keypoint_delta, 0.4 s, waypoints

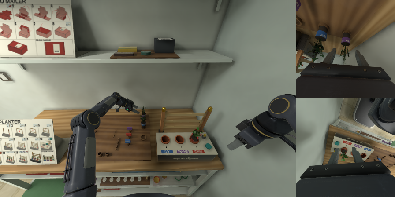R 354 388 217, -7 99 15, -90 0 -44, 41. L -97 588 644, 68 71 19, -28 1 96, 63. Base. Camera 720, 0 59 81, 100 0 0

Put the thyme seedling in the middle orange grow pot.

R500500500 L554552514
